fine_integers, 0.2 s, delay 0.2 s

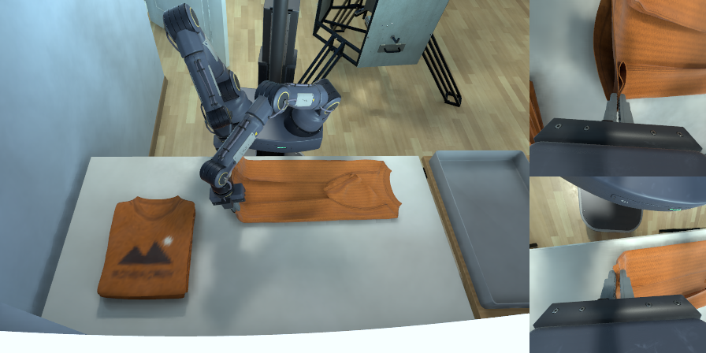R 315 -111 73, -3 24 -97, -13 96 24, 7. L 537 -80 72, -3 25 -97, -13 96 25, 3. Base. Camera 1083 45 1132, -55 -3 -84, -11 99 3
31516,-11119,7347,2144,-30959,-3801,747,53708,-8034,7243,2128,-30928,-3940,329,0,0,0

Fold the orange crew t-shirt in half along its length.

30914,-6508,12127,2131,-31115,-2536,690,53089,-3401,12146,2102,-31060,-2555,10,-25,-3,-4
